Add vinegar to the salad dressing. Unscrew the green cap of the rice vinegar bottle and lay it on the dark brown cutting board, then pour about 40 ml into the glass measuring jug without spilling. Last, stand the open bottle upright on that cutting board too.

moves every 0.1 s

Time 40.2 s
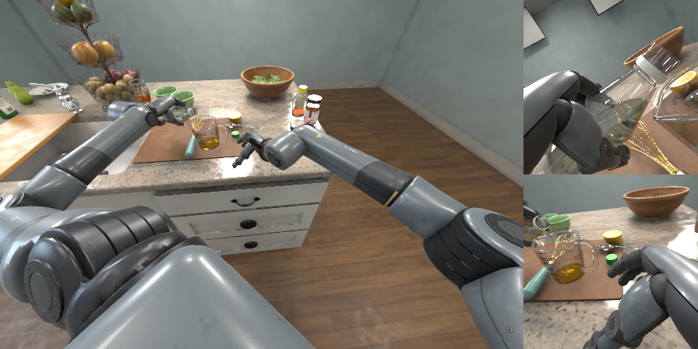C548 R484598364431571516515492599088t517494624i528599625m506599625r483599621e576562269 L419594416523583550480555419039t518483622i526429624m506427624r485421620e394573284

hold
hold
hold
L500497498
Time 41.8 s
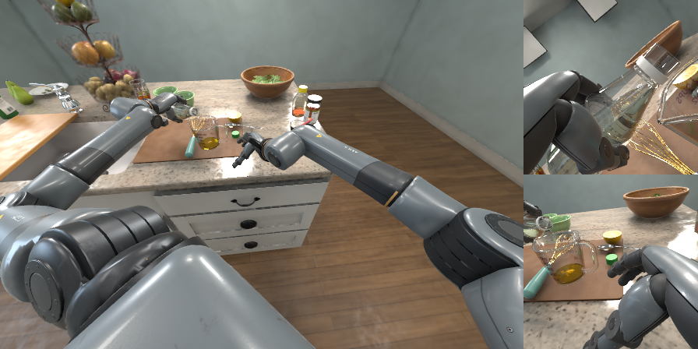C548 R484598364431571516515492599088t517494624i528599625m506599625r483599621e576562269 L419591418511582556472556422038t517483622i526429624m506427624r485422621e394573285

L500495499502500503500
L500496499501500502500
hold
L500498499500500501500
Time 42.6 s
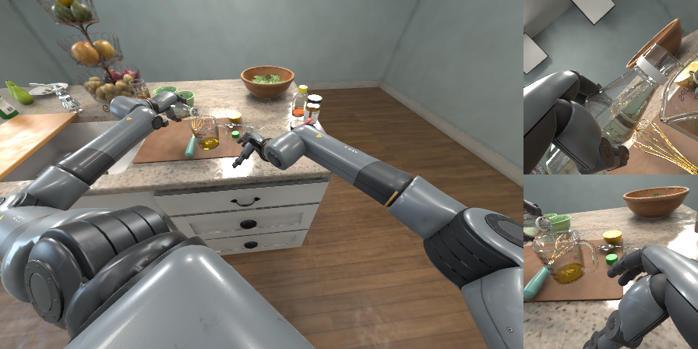C548 R484598364431571516515492599088t517494624i528599625m506599625r483599621e576562269 L418590418508582557470557424038t517483622i526429624m506427624r485422621e394574284

hold
hold
hold
hold
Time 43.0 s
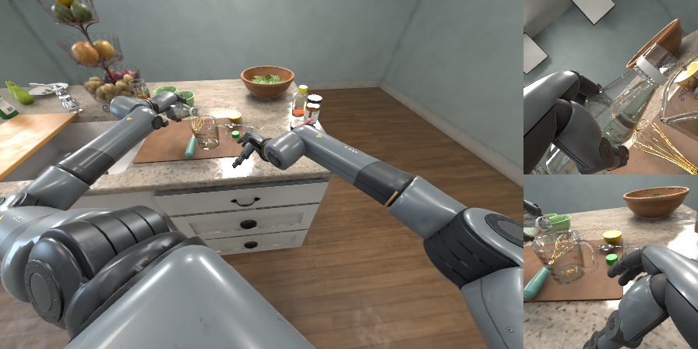C548 R484598364431571516515492599088t517494624i528599625m506599625r483599621e576562269 L418590418508582557470557424038t517483622i526429624m506427624r485422621e394574284

hold
hold
hold
hold
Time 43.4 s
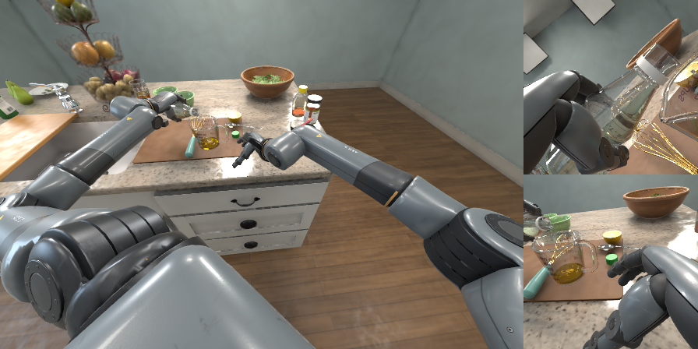C548 R484598364431571516515492599088t517494624i528599625m506599625r483599621e576562269 L418590418508582557470557424038t517483622i526429624m506427624r485422621e394574284

hold
hold
hold
hold
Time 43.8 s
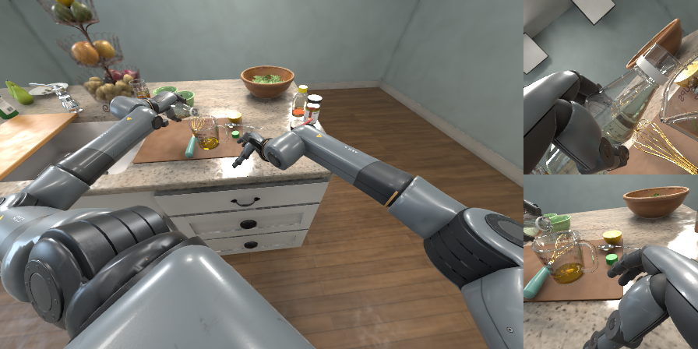C548 R484598364431571516515492599088t517494624i528599625m506599625r483599621e576562269 L418590418508582557470557424038t517483622i526429624m506427624r485422621e394574284

hold
hold
hold
hold
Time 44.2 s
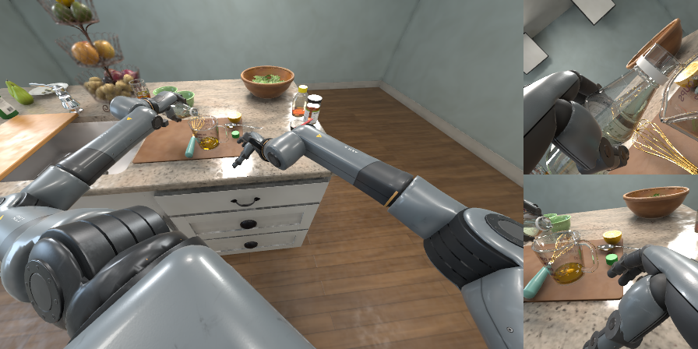C548 R484598364431571516515492599088t517494624i528599625m506599625r483599621e576562269 L418590418508582557470557424038t517483622i526429624m506427624r485422621e394574284

hold
hold
hold
hold
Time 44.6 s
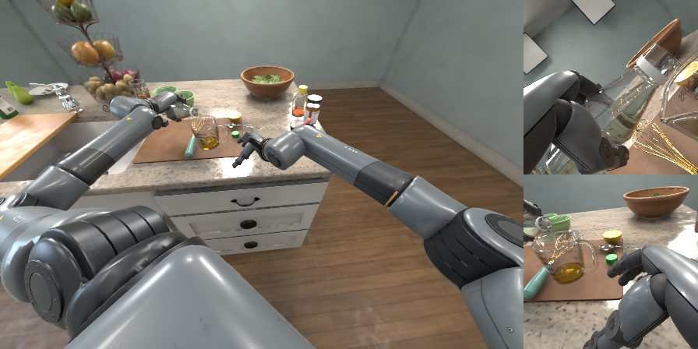C548 R484598364431571516515492599088t517494624i528599625m506599625r483599621e576562269 L418590418508582557470557424038t517483622i526429624m506427624r485422621e394574284

hold
hold
hold
hold
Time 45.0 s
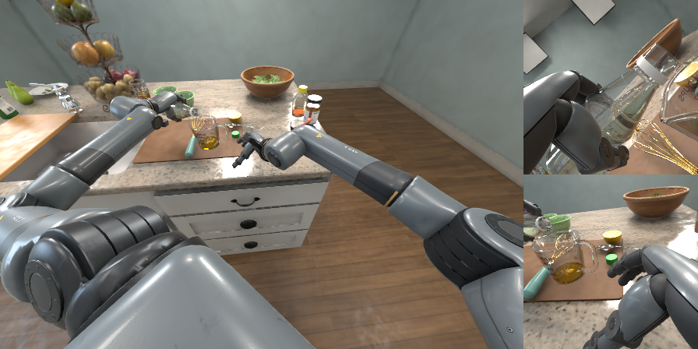C548 R484598364431571516515492599088t517494624i528599625m506599625r483599621e576562269 L418590418508582557470557424038t517483622i526429624m506427624r485422621e394574284

hold
hold
hold
hold
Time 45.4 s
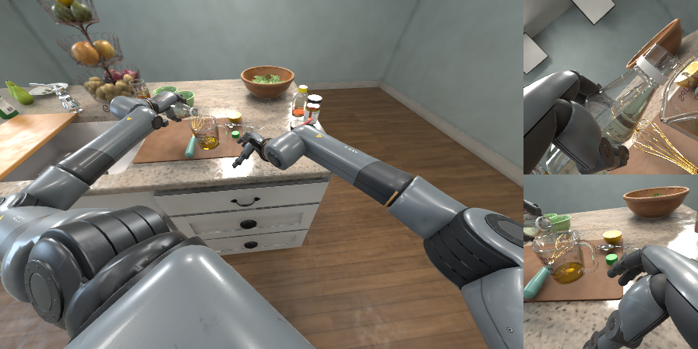C548 R484598364431571516515492599088t517494624i528599625m506599625r483599621e576562269 L418590418508582557470557424038t517483622i526429624m506427624r485422621e394574284

hold
hold
hold
hold
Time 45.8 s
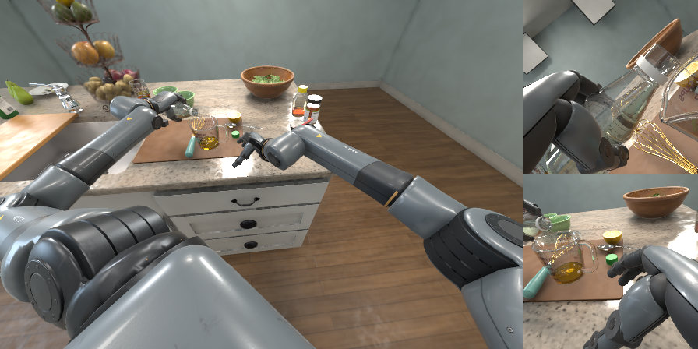C548 R484598364431571516515492599088t517494624i528599625m506599625r483599621e576562269 L418590418508582557470557424038t517483622i526429624m506427624r485422621e394574284

hold
hold
hold
hold
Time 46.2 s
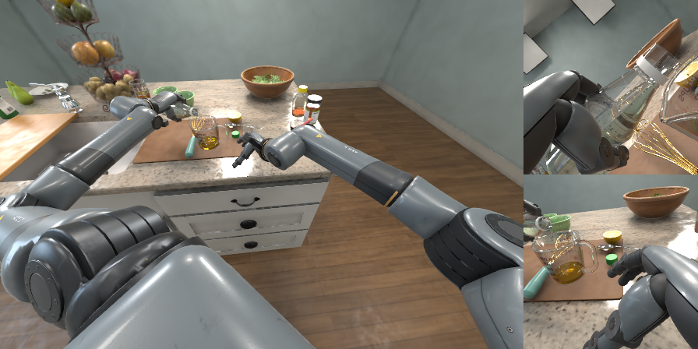C548 R484598364431571516515492599088t517494624i528599625m506599625r483599621e576562269 L418590418508582557470557424038t517483622i526429624m506427624r485422621e394574284

hold
hold
hold
hold
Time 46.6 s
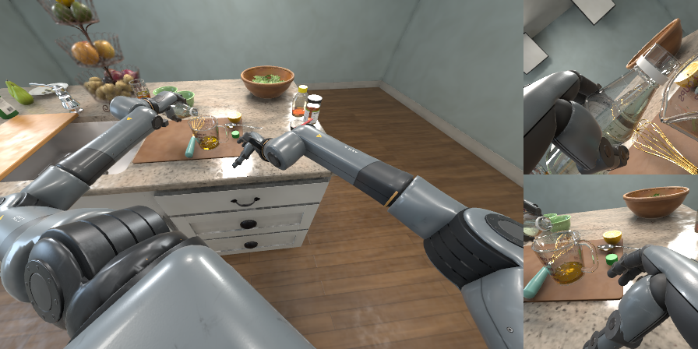C548 R484598364431571516515492599088t517494624i528599625m506599625r483599621e576562269 L418590418508582557470557424038t517483622i526429624m506427624r485422621e394574284

hold
hold
hold
Lt503469493i499515497m500511495r499506499
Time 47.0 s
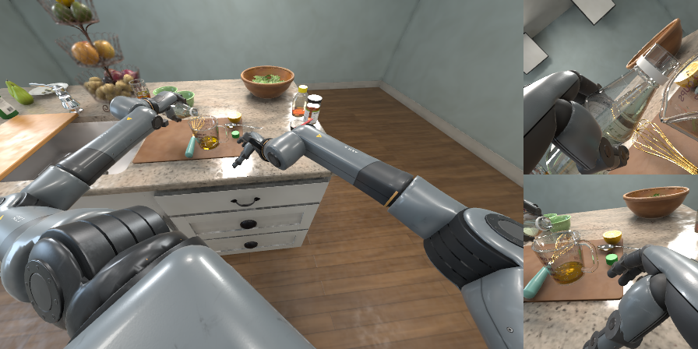C548 R484598364431571516515492599088t517494624i528599625m506599625r483599621e576562269 L418590418508582557470557424038t517483622i526429624m506427624r485422621e394574284

hold
hold
hold
hold
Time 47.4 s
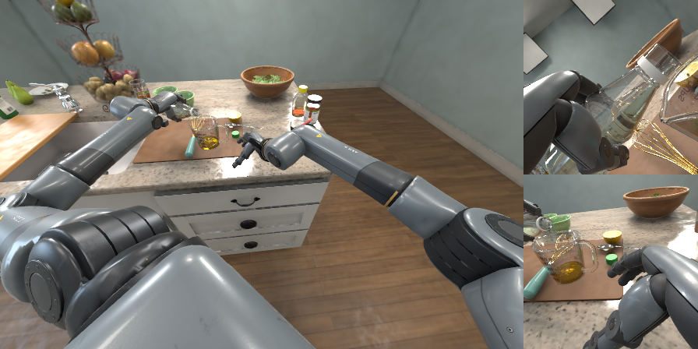C548 R484598364431571516515492599088t517494624i528599625m506599625r483599621e576562269 L418590418508582557470557424038t517483622i526429624m506427623r485422621e394574284

hold
hold
hold
hold
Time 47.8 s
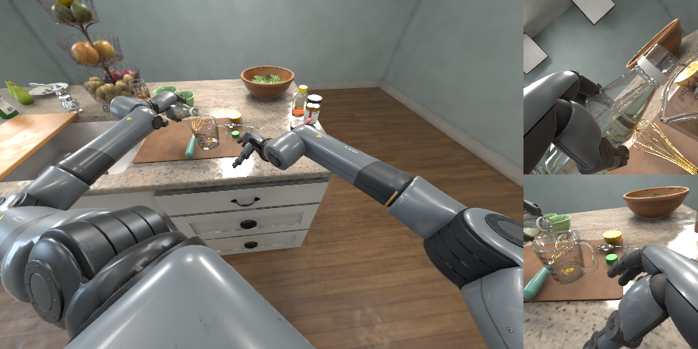C548 R484598364431571516515492599088t517494624i528599625m506599625r483599621e576562269 L418590418508582557470557424038t517483622i526429624m506427623r485422621e394574284

hold
hold
hold
hold
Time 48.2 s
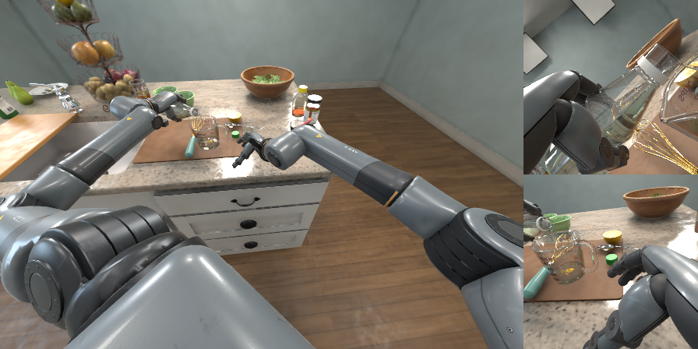C548 R484598364431571516515492599088t517494624i528599625m506599625r483599621e576562269 L418590418508582557470557424038t517483622i526429624m506427623r485422621e394574284

hold
hold
hold
hold
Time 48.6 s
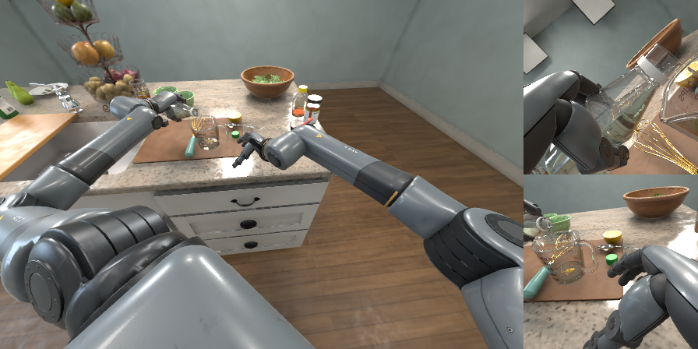C548 R484598364431571516515492599088t517494624i528599625m506599625r483599621e576562269 L418590418508582557470557424038t517483622i526429624m506427623r485422621e394574284

L500497499501500501500
L500497499501500502500
L500497499501500502500
hold
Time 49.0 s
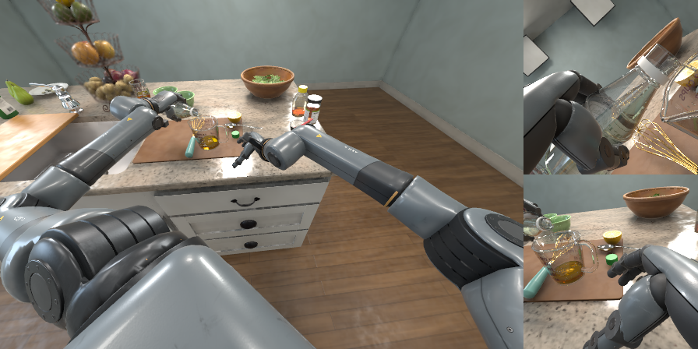C548 R484598364431571516515492599088t517494624i528599625m506599625r483599621e576562269 L418590418507581558469557424038t517483622i526429624m506427623r485422621e394574284

hold
L501498499500500501500
hold
L501498499500500500500
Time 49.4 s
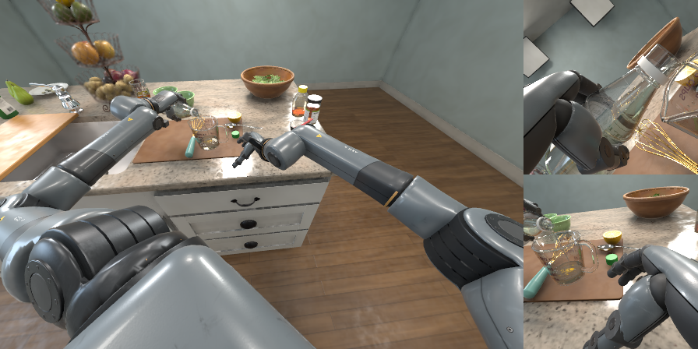C548 R484598364431571516515492599088t517494624i528599625m506599625r483599621e576562269 L418590418506581558468557424038t517483622i526429624m506427623r485422621e394574284

L501501498498500496500
L502503498496500492500
L502505498495500490500
L503505498494500489500
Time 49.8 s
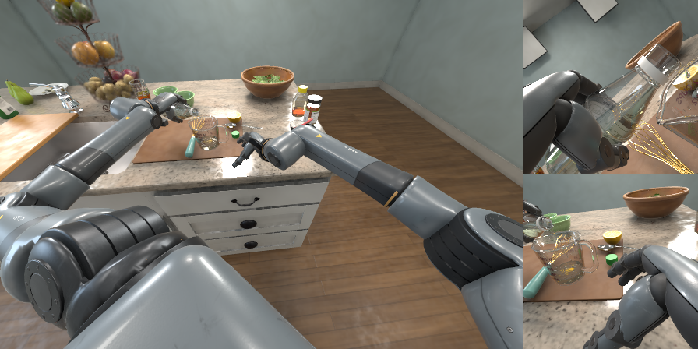C548 R484598364431571516515492599088t517494624i528599625m506599625r483599621e576562269 L419591418513582555473557422038t517483622i526429624m506427623r485422621e394573285

L503504497495500491500
L503501498497500494500
L502500498498500497500e499497500
Le499496500
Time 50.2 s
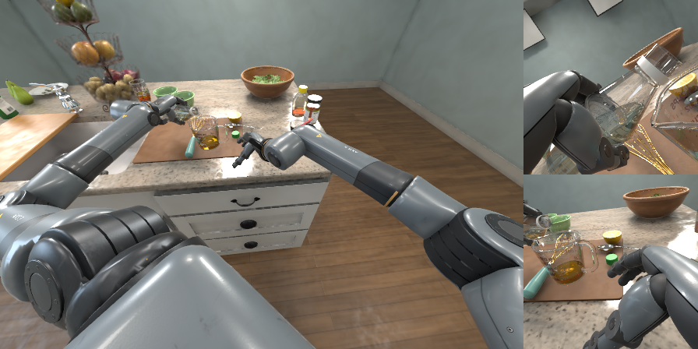C548 R484598364431571516515492599088t517494624i528599625m506599625r483599621e576562269 L420594417523583550479555419038t517483622i526429624m506427623r485422621e394573285

hold
hold
Lt502469493i500515497r499505499
Li500515497r499505499
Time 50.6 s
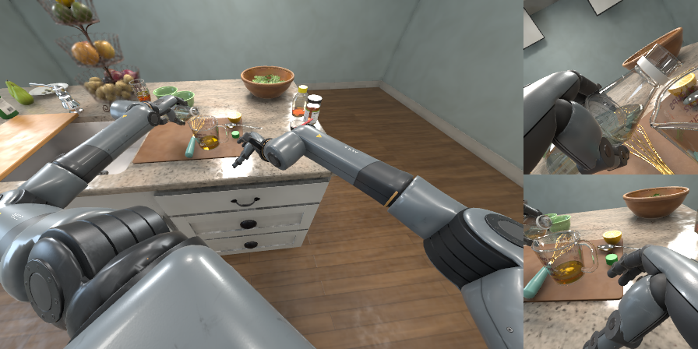C548 R484598364431571516515492599088t517494624i528599625m506599625r483599621e576562269 L420594417523584550480554419038t517483622i526429624m506427623r485422621e394572285

Li500515497r499505499
Li500515497r499505499
Li500515497r499505499
Li500515497r499505499
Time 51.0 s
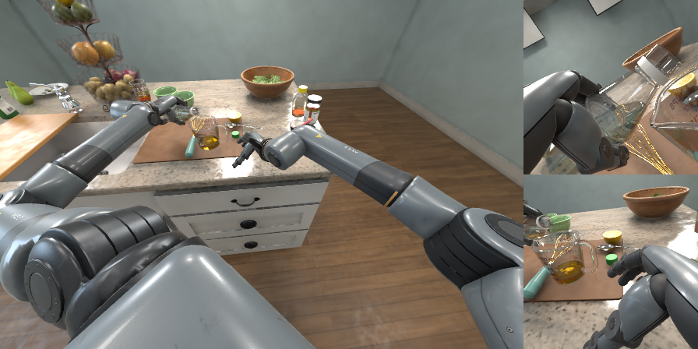C548 R484598364431571516515492599088t517494624i528599625m506599625r483599621e576562269 L420594417523584550480554419038t517483622i526429624m506427623r485422620e394572285

Li500515497r499505499
Li500515497r499505500
Li500515497r499505500
Li500515497r499505499
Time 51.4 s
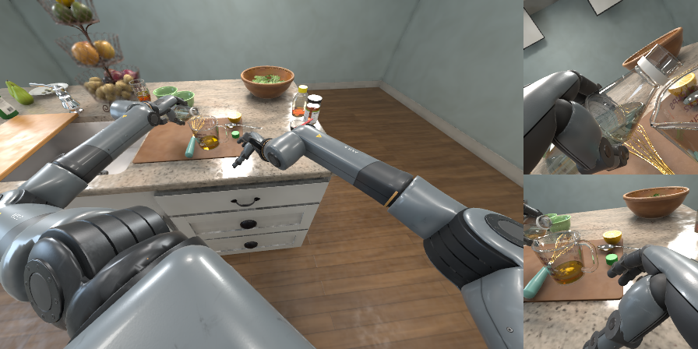C548 R484598364431571516515492599088t517494624i528599625m506599625r483599621e576562269 L420594417523584550480554419038t517483622i526429624m506427623r485422621e394572285

R504494496 L501498499499500497500i500515497r499506499
R511487492 L502498498497500493500i500515497r499506499
R519479486 L502496498494499489500i500515497r499505499
R526475480 L502493498492499485500i500515497r499505499
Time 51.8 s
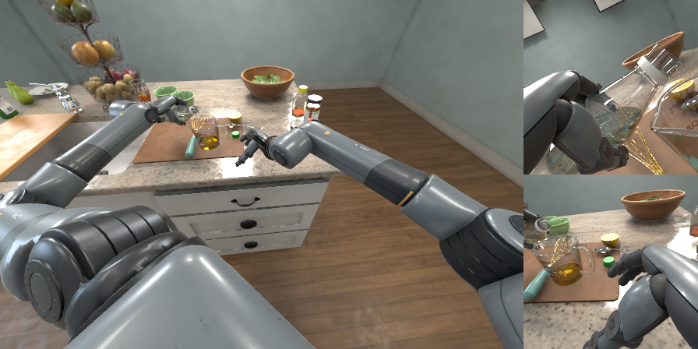C548 R488595362431571516515491599088t517494624i528599625m506599625r483599621e582559267 L421594417529583547484553417038t517483622i526429624m506427623r485422620e394573285

R532472476 L501486499490500481500i500515497r499505499
R536471473 L499480499489500478500i500515497r499505500
R538471472 L499475499489500477500i500515497r499505500
R539472471 L499473499489499477500i500515497r499505499e502495510
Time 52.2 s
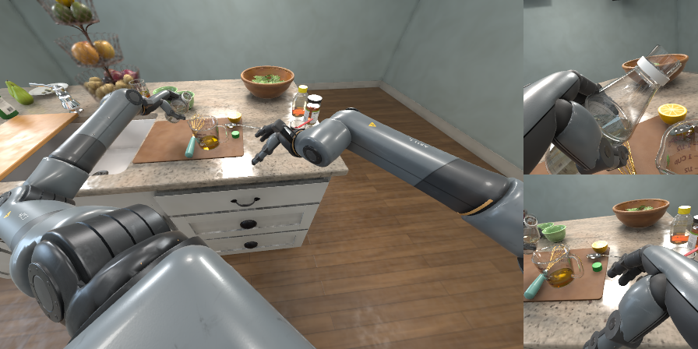C548 R503581350431571517515491598088t517494624i528599625m506599625r483599621e598554257 L422587416557575534501541409038t516483622i526429624m506427623r485422621e396574289

R536475473 L498476498492493479500i500515497r499506499
R530479477 L496483496497484483500i500515497r499506499
R522485482 L494490494500479486500t504469493i500515497r499505499
R515490488 L494492493501480488500i500515497r499505499e492498474
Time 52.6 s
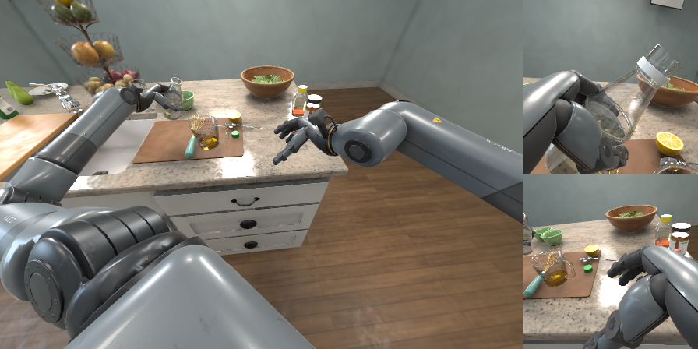C548 R516572341431571517515491598088t517494624i528599625m506599625r483599621e608550246 L420579416568560542529531409038t516483622i526429624m506427623r485422620e393570284

R509494492 L494494493502481488500i500515497r499505499e502524480
R505497497 L494495494502480487500i500515497r499505499e516552487
L493496494502478485500i500515497r499505500e529566494
L492497493501476485500i500515497r499505500e537565500
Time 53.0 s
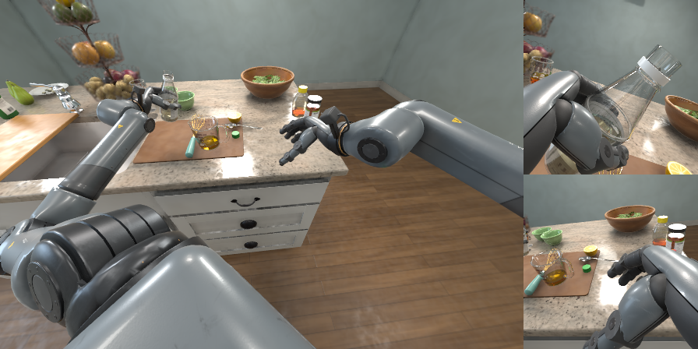C548 R519571339431571516515491599088t517494624i528599625m506599625r483599621e610550244 L418577414564548560555526421038t516483622i526429624m506427623r485422620e399589278

L491499492501476485500i500515497r499505500e542557504
R500499499 L491501492501477486500i500515497r499506499
L490505492501478486500i500515497r499506499
L487511491501478486500i500515497r499506499
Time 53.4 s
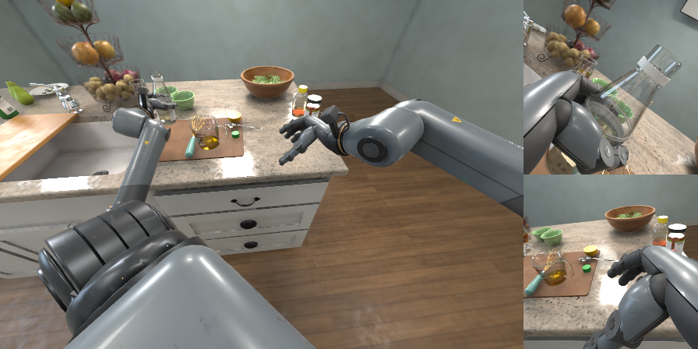C548 R519571339431571516515492599088t517494624i528599625m506599625r483599621e610550244 L413576411548534581583512446038t516483622i526429624m506427623r485422621e417610280

L485519491501481488500i500515497r499505499
L486530493500489493500i500515497r499505499e526517493
L488536494i500515497r499505499e513510486
L492534496i500515497r499505499e508507486
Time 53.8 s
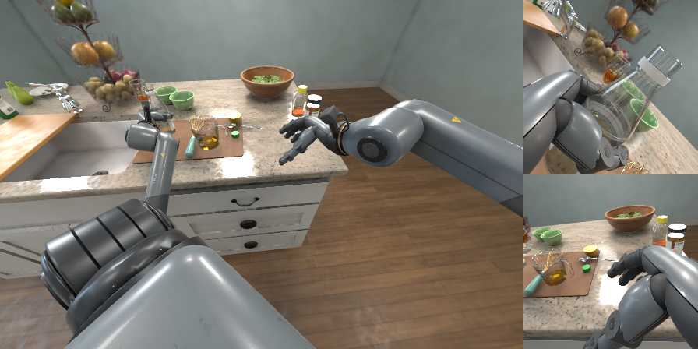C548 R519571339431571516515492599088t517494624i528599625m506599625r483599621e610550244 L406586408533527590594500465038t516483622i526429624m506427623r485422620e429618278

L496528497i500515497r499505499e508505490
L499519499i500515497r499505500e506504494
L501511499i500515497r499505500e504502497
L501504499i500515497r499505499e502501499
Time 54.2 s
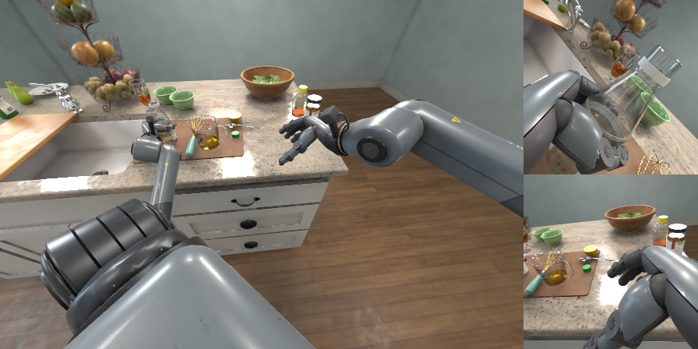C548 R519571339431571516515492599088t517494624i528599625m506599625r483599621e610550244 L405598407534527590594500465038t516483622i526429624m506427623r485422621e432620275

Li500515497r499506499
Li500515497r499506499
Li500515497r499505499
L501499500t505469493i500515497r499505499
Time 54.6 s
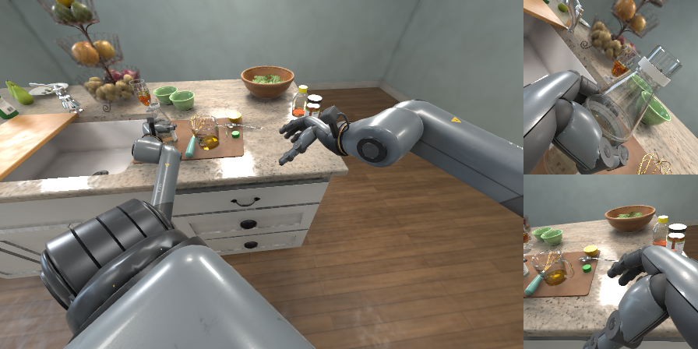C548 R519571339431571516515492599088t517494624i528599625m506599625r483599621e610550244 L405598407534527590594500465038t516483622i526429624m506427623r485422620e433620275

L501501500i500515497r499505499
L500504499i500515497r499505500
L500505499t504469493i500515497r499505500
L500505499i500515497r499505500
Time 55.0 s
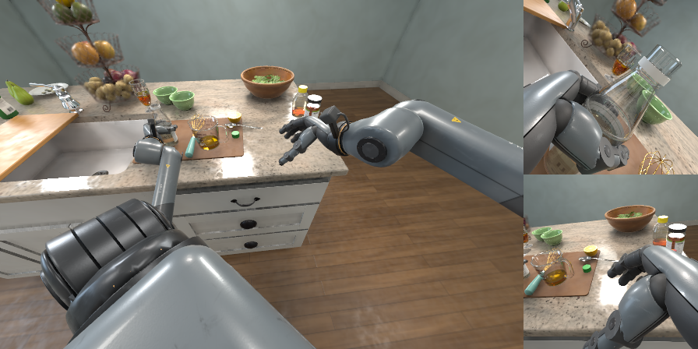C548 R519571339431571516515492599088t517494624i528599625m506599625r483599621e610550244 L405600407534527590594500465038t517483622i526429624m506428623r485422621e433620274

L500504499i500515497r499505499
L500499499i500515497r499506499
Li500515497r499506499
Li500515497r499505499
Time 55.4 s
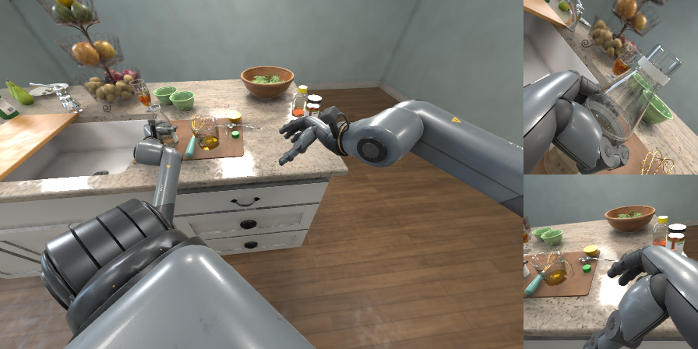C548 R519571339431571516515491599088t517494624i528599625m506599625r483599621e610550244 L405601407534527590594500465038t517483622i526429624m506428623r485422620e433621275

Li500515497r499505499
Li500515497r499505499
Lt503469493i500515497r499505499
Lt502475495i500512498m500508497r499504500
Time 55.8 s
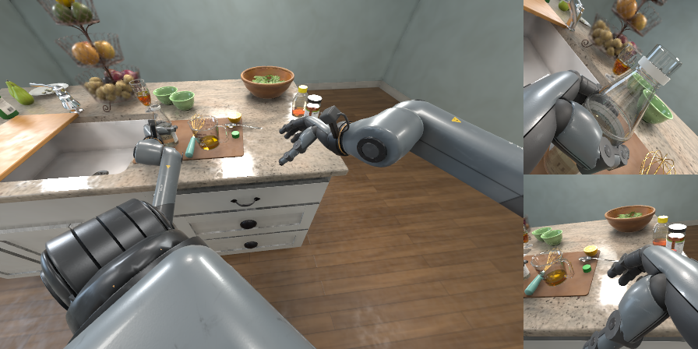C548 R519571339431571516515491599088t517494624i528599625m506599625r483599621e610550244 L405601407534527590594500465038t517483622i526429624m506428623r485422620e433621274

Lt501490499i500505499m500503499r500502500
Lt500501500i500499500m500499500r500499500
Lt500501500m500499500r500499500
Lt500501500i500499500m500499500r500498500
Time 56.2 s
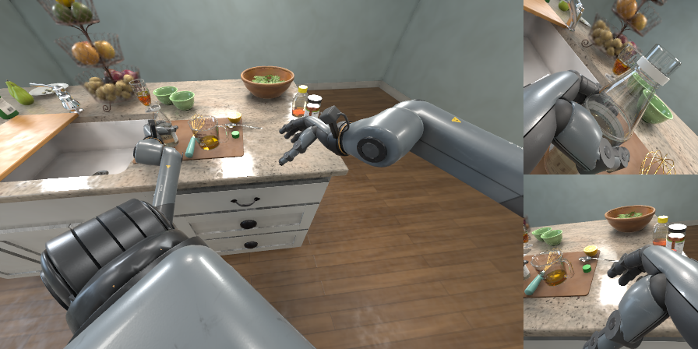C548 R519571339431571516515491599088t517494624i528599625m506599625r483599621e610550244 L405600407534527590594500465043t517486622i526427624m506426623r485421620e433621274

Lt501501500i500498500m500498500r500498500
Lt501504500i501494500m500494500r500495500
Lt501510501i501486501m500488501r499490500
Lt500517501i502482501m500484501r499486500
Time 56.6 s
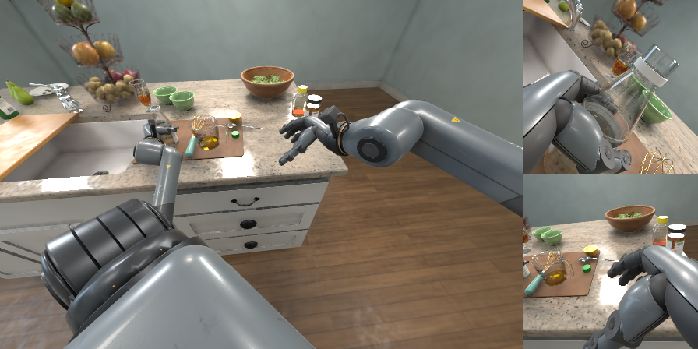C548 R519571339431571516515491599088t517494624i528599625m506599625r483599621e610550244 L405600407534527590594500465055t517490623i527420624m506419624r484415621e433621275

Lt500516501i502483501m500482501r499487500
Lt500509500i501489500r499491500
Lt500503500
hold
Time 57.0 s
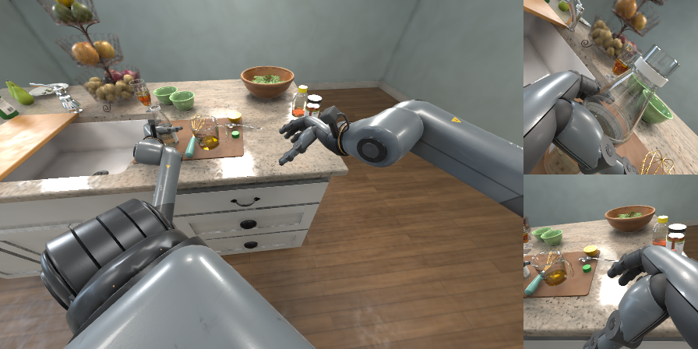C548 R519571339431571516515491599088t517494624i528599625m506599625r483599621e610550244 L405600407534527590594500465087t517505623i528403625m506402625r483402621e433621275

L498496494i500499500
L495491487
L492486480
L490481475
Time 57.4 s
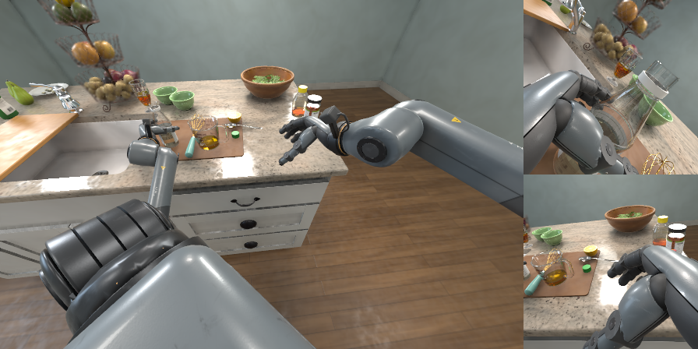C548 R519571339431571516515492599088t517494624i528599625m506599625r483599621e610550244 L403597402533527590594500465088t517506623i528401625m506401625r483401621e431620270

L490478472
L490476470e483491475
L489476469e482489474
L489476470e483488474
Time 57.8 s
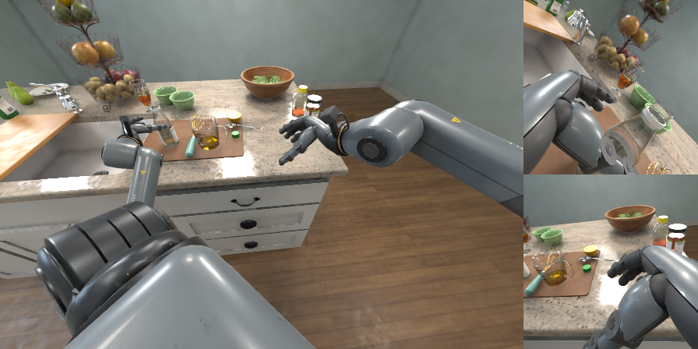C548 R519571339431571516515492599088t517494624i528599625m506599625r483599621e610550244 L398587390533527590594500465088t517506623i528401625m506401625r483401621e424616260

L489479472e486488476
L490482475e489489479
L492487480e493491482
L495491485e495493486
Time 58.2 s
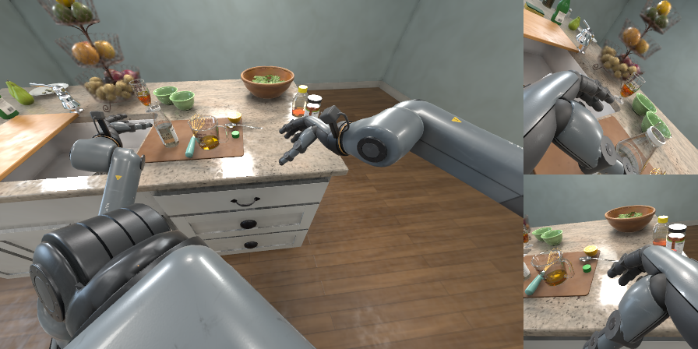C548 R519571339431571516515491599088t517494624i528599625m506599625r483599621e610550244 L394579379533528590594500465088t517506623i528401625m506401625r483401621e420612251

L497495492
hold
hold
L500500500
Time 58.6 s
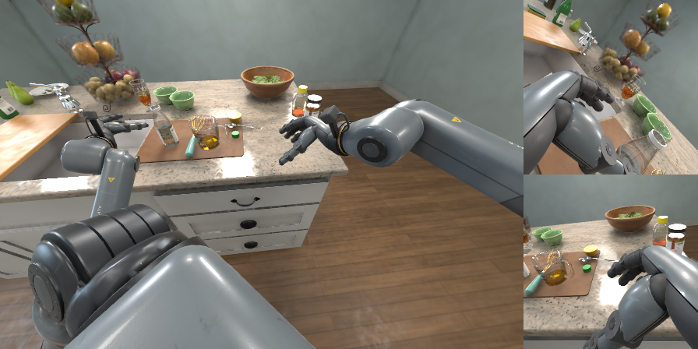C548 R519571339431571516515491599088t517494624i528599625m506599625r483599621e610550244 L394578377534527590594500465088t517506623i528401625m506401625r483401621e419611249

hold
hold
hold
hold
